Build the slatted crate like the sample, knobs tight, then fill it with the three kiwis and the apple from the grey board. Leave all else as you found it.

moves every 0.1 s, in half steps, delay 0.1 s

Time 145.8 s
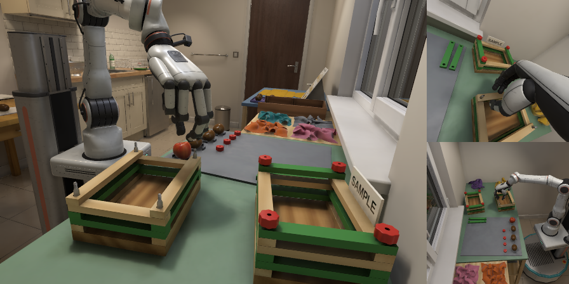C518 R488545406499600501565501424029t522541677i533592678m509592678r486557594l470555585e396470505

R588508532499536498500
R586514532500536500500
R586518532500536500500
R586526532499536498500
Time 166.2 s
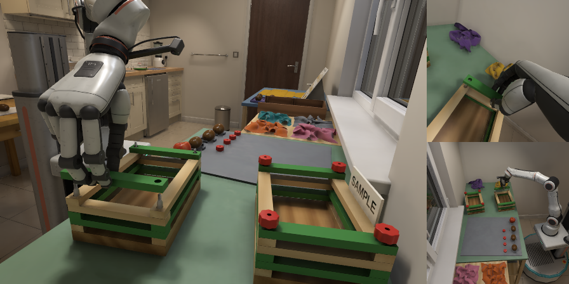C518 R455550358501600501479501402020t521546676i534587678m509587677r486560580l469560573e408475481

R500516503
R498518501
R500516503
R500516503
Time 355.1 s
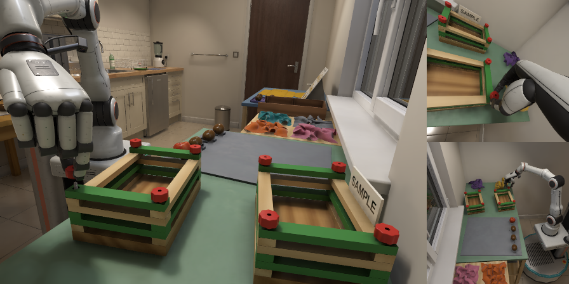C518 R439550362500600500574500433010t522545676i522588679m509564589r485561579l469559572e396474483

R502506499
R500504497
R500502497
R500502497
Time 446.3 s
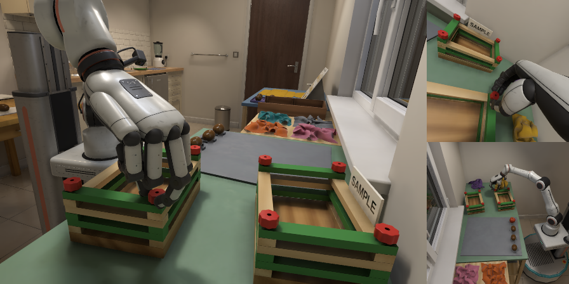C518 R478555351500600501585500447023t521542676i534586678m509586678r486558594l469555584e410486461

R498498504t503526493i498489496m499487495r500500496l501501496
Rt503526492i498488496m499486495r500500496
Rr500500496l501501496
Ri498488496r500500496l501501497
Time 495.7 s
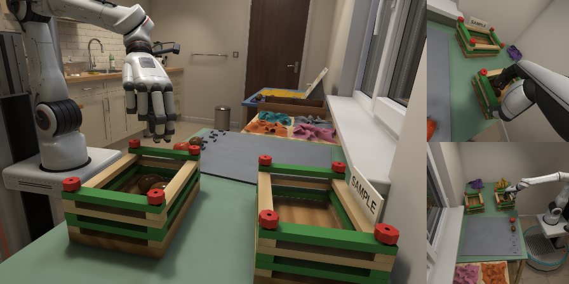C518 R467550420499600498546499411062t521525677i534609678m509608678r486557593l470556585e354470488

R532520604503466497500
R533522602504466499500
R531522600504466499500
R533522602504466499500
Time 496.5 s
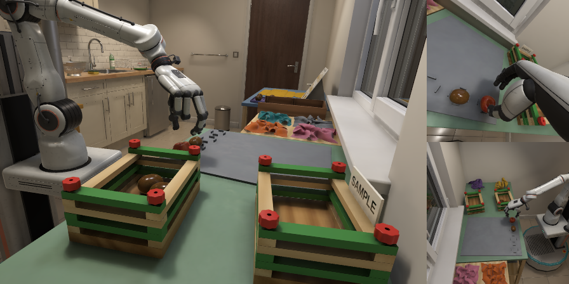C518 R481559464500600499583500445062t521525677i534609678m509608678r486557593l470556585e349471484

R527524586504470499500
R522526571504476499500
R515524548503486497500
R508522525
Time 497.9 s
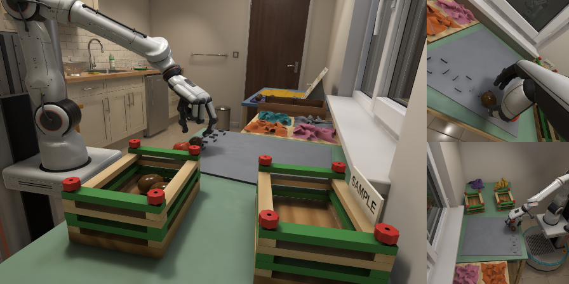C518 R487567483500600500593500463062t521525677i534609678m509608678r486557593l470556585e356470481

hold
hold
R499524498500498500500
R497548500500496500500
R497554500500496500500
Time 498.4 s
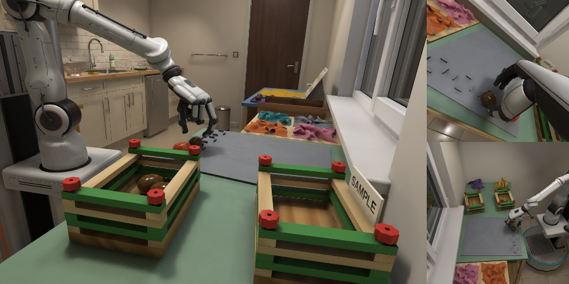C518 R486569483500600500593500464062t521525677i534609678m509608678r486557593l470556585e357470481

R497542500
R499524498
hold
hold
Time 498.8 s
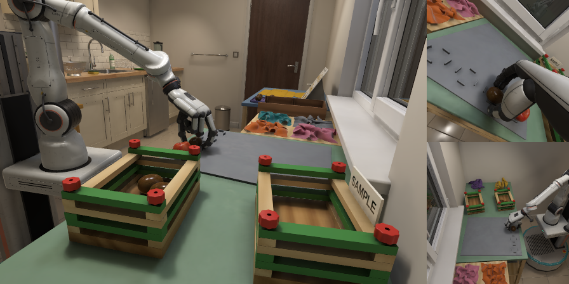C518 R486578483499600500594501466062t521525677i534609678m509608678r486557593l470556585e361470482

hold
Rt500506500i500494500m500495500
hold
Rm500495500
Rt500504500i500494500m500499500
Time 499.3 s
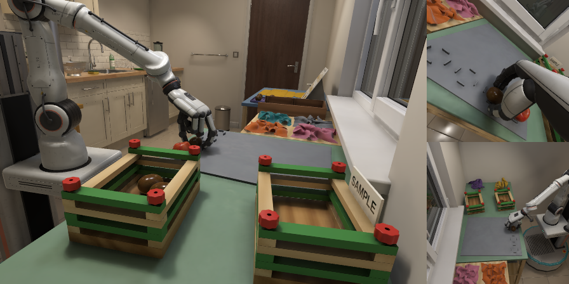C518 R486578483500600500594500466054t521530677i534605678m509605678r486557593l470556585e360470482

Rt500504500i500494500m500500499
R497502500i499494500
Rt500504500i499498500
Rt500504500m500501500
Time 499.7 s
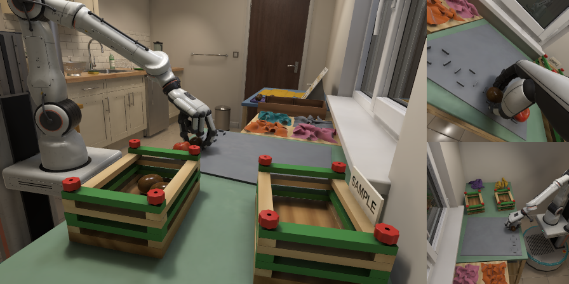C518 R486578483500600500594500466048t521534677i534601679m509605677r486557593l470556585e360470482

Rt500504500i500499499
Rt500504500
Rt500500499i500497500
Rt500504499i499494499m500498500r500500499l500500499
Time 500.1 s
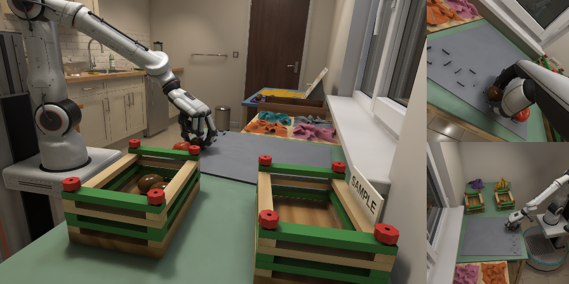C518 R486578483500600500594500466045t521537677i534602678m509606677r486557593l470556585e360470482

Rt501508498i499492499m500496500r500500496l500500496
Rt501510498i499492498m500495499l501500496
R496490495r500500496l501501496
R495470491i499491499r500500496l501501496
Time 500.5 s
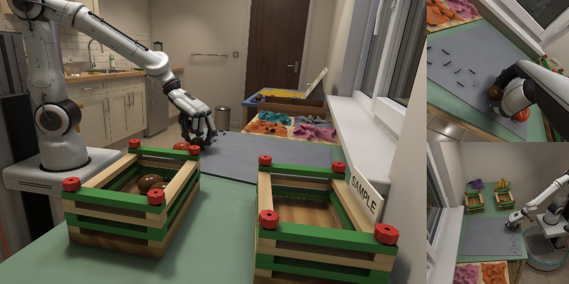C518 R487578483500600500594500466042t521540676i534601678m509605678r486557590l470556581e360470482

R492444478500506500500r500500496
R486424459500516500500r500501496l500501497
R481416442498522504500t501508498i499492498r500501496l500501497
R482414434497524508500
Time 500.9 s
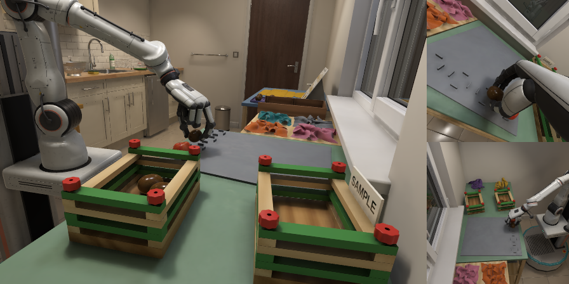C518 R485568478500600500592500461039t521540676i534600679m509602677r486557585l470557577e354470482

R481422429495524512500t501509498r499501496l500501497
R480426422493526514500
R478436413493526514500
R475452408493524514500t502509498m500499500r500502499l500501499
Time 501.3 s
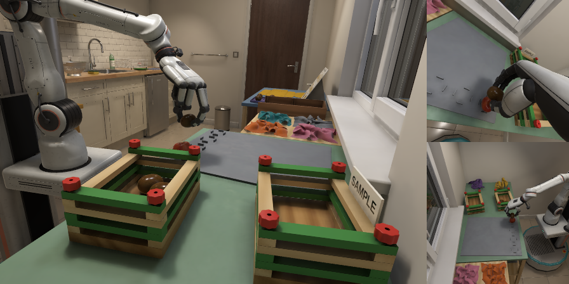C518 R480551463493600498583504444038t520541676i534599678m509602677r486558581l469558574e352471483

R473470402491524514500
R472486397489524512500
R471498393489526512500r499502499
R471504393489526512500
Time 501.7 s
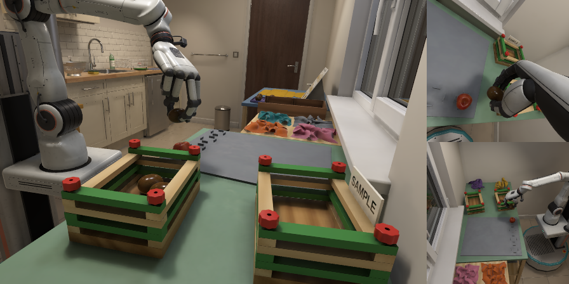C518 R474543442484599496571508430038t520541676i534599678m509602677r486560580l469559573e356470485

R472508395489524512500
R472510395486524512500
R470514396486524512500
R472516397486524512500
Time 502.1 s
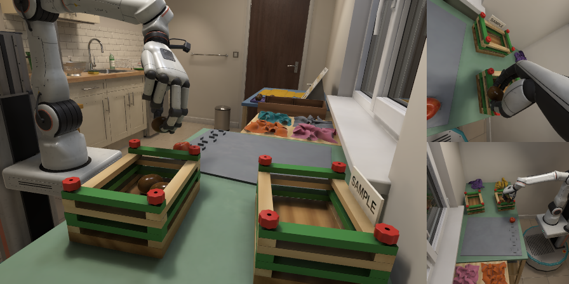C518 R467545419475597494555509417038t520541676i534599678m509602677r485561579l469560573e364469483

R470518396485524510500
R470518396485522510500
R473518405485520510500
R476516417485518507500
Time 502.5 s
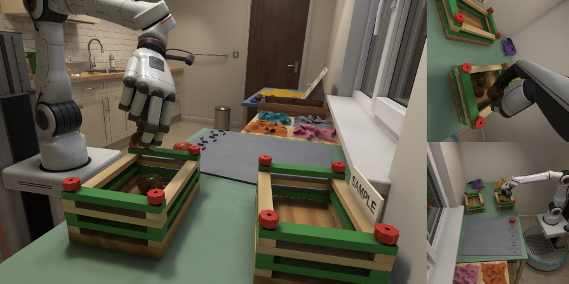C518 R460549397467594491539506408038t520541676i534599678m509602677r485561579l469560573e374470479

R482516436488514505500
R489516460493508504500t503509498
R493512480
R496504493
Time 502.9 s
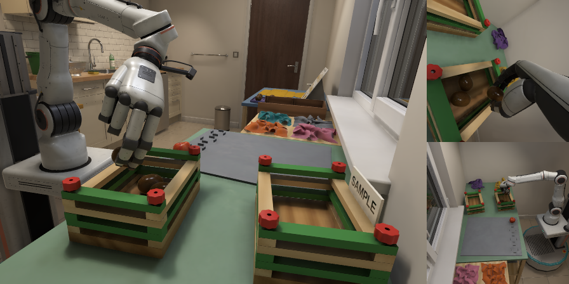C518 R456552383462592490529501404038t521541676i534599678m509602677r485561579l469560573e380471474

R499500498
hold
hold
hold
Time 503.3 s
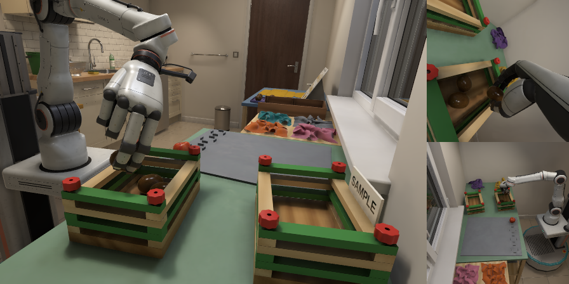C518 R456553382461592489529500404038t521541676i534599678m509601677r485561579l469560573e381471473

hold
hold
R498496501
hold
R498498501
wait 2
R497516505
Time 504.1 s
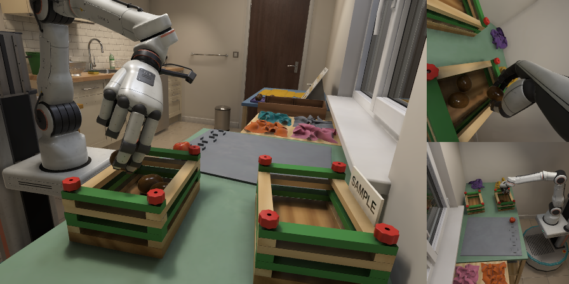C518 R456553382461591488529500404038t521541676i534599678m509601677r485561579l469560573e381471474

R498536510
R498552507498500501500
R500552503
R498542501
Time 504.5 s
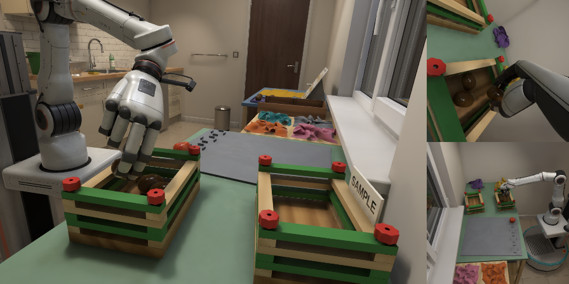C518 R456560383461591488529500404038t521541676i534599678m509601677r485561579l469560573e382471473

R497526500
R497512500
hold
hold
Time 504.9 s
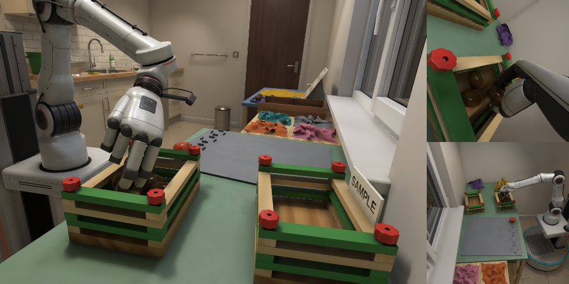C518 R455567383461591488529500404038t522541676i534599678m509601677r485561579l469560573e383471472

hold
R498504501
R498508501
R500510500
R500508500
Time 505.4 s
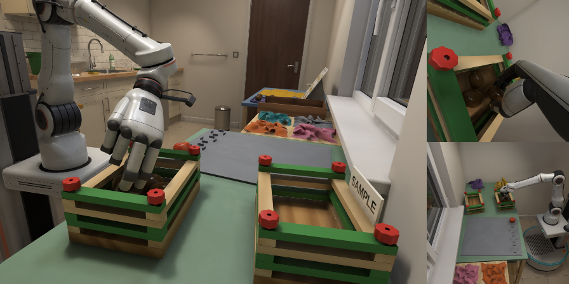C518 R455568383461591488529500404038t522541676i534599678m509601677r485561579l469560573e384472472

R498510501
R498510501
R500510500
R500510500
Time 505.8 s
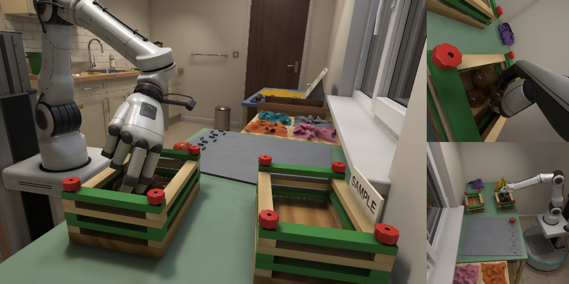C518 R455570383461591488529500404038t522541676i534599678m509601677r485561579l469560573e384472471

R498508501t501509498
R498510501
R498510501
R497510500
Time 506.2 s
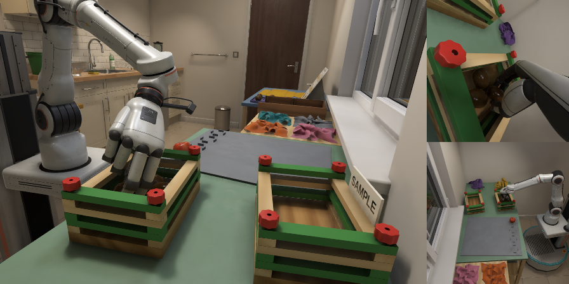C518 R456573383461591488529500404038t521541676i534599678m509601677r485561579l469560573e385472471

R497508500
R498510501
R498496501
R500494500
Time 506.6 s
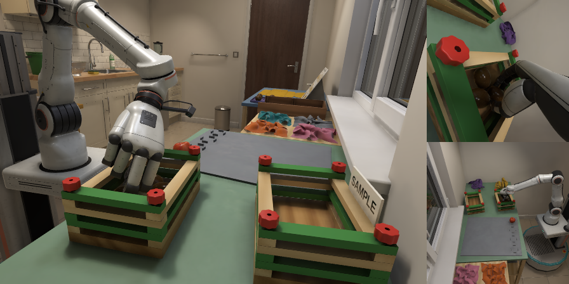C518 R455574383461591488529500404038t520541676i534599678m509601677r485561579l469560573e386472471

R500496500
hold
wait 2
Rt501504499i499496499
Rt500501500i500499500m500499500
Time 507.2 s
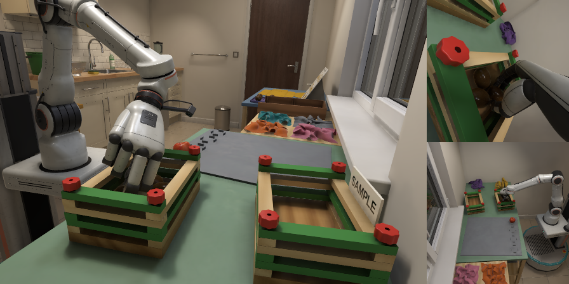C518 R456574383461591488529500404038t521541676i534599678m509602677r485561579l469560573e386472471

Rt500499500i500501500m500501500
Rt500499500i500502500m500502500
Rt500498500i500502500m500503500
Rt500497500i500502500m500504500
